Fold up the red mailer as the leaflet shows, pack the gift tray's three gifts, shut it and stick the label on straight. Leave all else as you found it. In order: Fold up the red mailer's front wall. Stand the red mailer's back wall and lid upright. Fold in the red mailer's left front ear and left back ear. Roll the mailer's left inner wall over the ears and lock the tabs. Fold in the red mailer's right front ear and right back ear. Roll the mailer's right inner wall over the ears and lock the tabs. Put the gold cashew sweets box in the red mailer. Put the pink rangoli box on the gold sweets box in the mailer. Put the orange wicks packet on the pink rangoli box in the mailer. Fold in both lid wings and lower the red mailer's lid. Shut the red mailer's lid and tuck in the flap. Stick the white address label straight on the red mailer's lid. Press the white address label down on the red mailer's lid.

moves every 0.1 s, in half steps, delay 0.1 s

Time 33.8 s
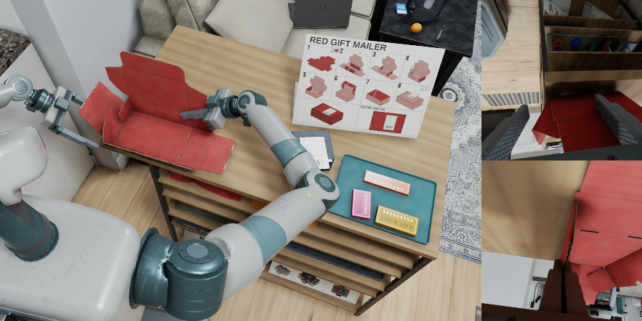C558 R459766463420553526469499405003e552725369 L396771447573568496508497600110e289705391

L541484514498472511500
L535490517498476511478
L526494512499482507500
L521496510502490504489
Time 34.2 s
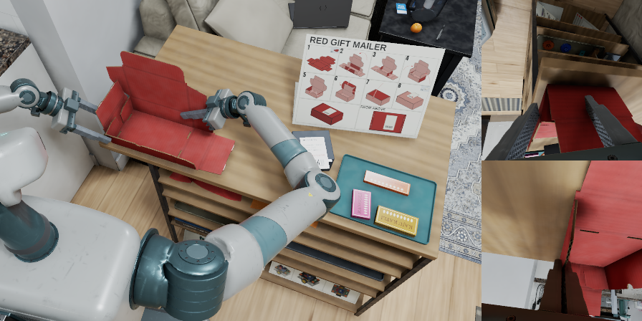C558 R460766463420554527468500405003e552724369 L403769449568573510490496599074e290702394

L516498503502500501500
L513498501501506498500e512500513
hold
L510498498
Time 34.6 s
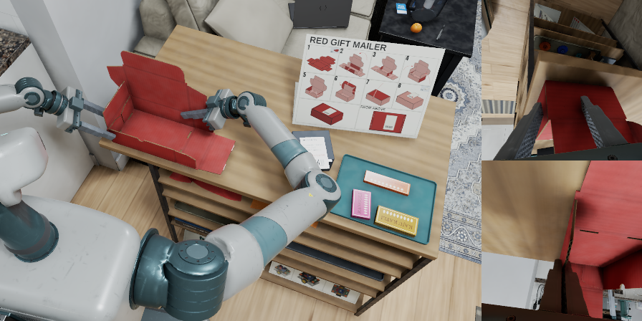C558 R460766463421554528467501406003e552724369 L405769450567574511489495599064e291702395

hold
hold
L505498491494518498512
L505496485488532495500
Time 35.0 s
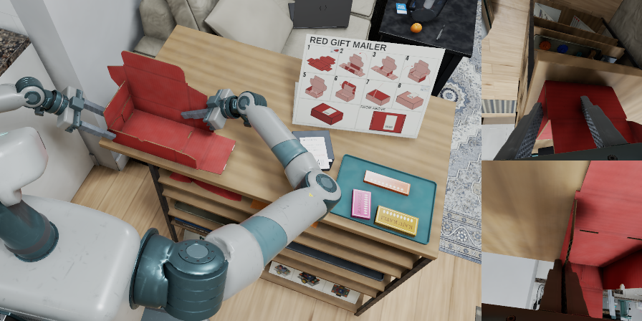C558 R460766463421554528467501406003e553724369 L405769450567573509491496599072e292702396

L501494487480542496500
L497492492474546496500
L495488496470546495500
L495486496467546495500
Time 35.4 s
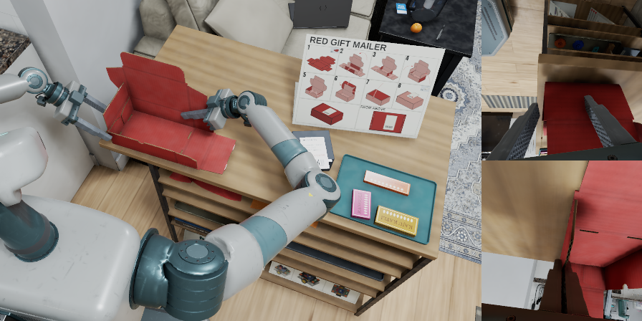C558 R460766463420554527468500405003e552724369 L404769449568572486513508599076e298704401

L496484499466544494500
L497484497466542494500
L496486499466540494500
L498484499463538494487
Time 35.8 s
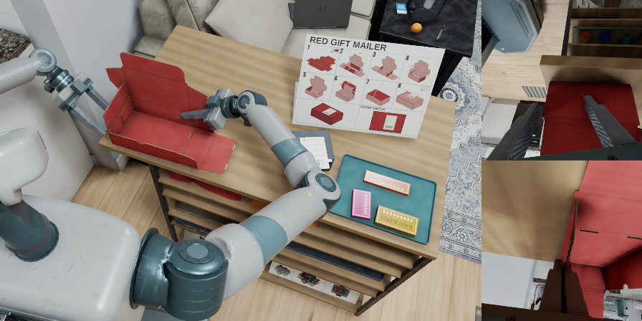C558 R460766463420554526469500405003e552724369 L402767450564566461531523592076e307706408

L503484503454526498500
L509484505445514503493
L515484505442498506500
L516486503447488507495e591518529
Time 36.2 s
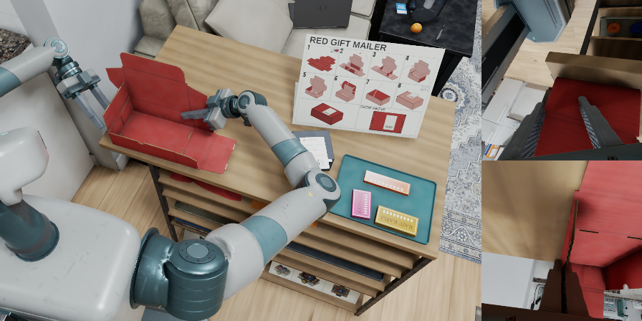C558 R460766463420554526469500405003e552724369 L402765452558552437541549577057e328709419

L517488499452480506500e561518516
L515490497458474509500
L518492497470466519500
L521494494484458531500
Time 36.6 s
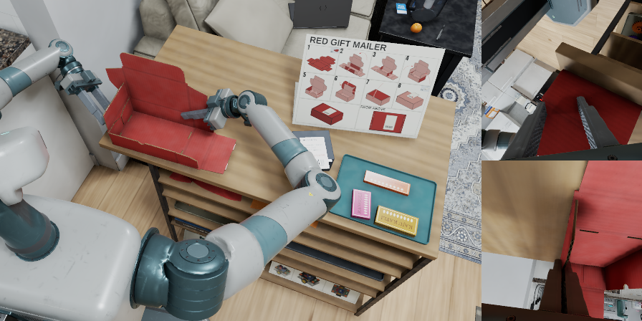C558 R460766463420554526469500405003e552724369 L404764453564541435526568568052e332711420

L522492493493450542500
L521490491498446546500
L519490493499446547500e413446472
L519492493499446547497e429440478
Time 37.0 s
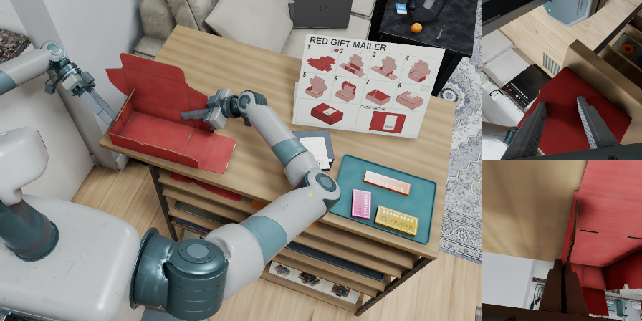C558 R460766463420554526469500405003e552724369 L406764452568554449494573569052e320707416

L520496496501448551500e451434489
L518500497504450554496e472430502
L518502500507454556500
L518504500507456559500
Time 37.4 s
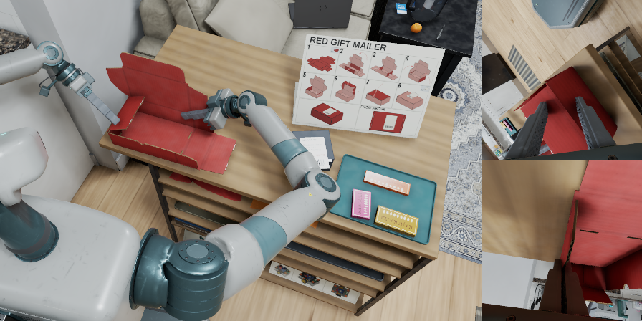C558 R460766463420554527469500405003e552724369 L408763452561573469455564562048e310697413

L517504502507458559500
L514506502509460560496
L513510503511462560500
L513514506516464561500e596436554
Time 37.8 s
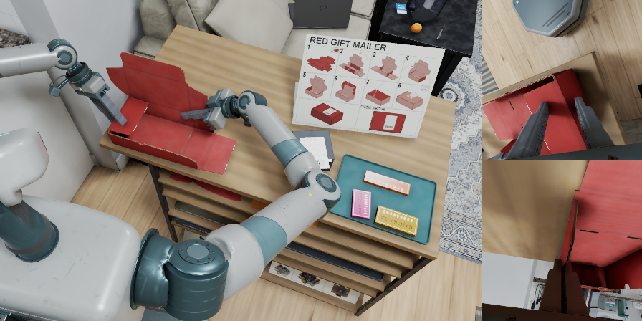C558 R460766463420554527469500405003e552724369 L410764452538591483424541550045e313685418

L512520508520464562500
L511526512520468560497
L507544517516478543500
L504562520510488522500
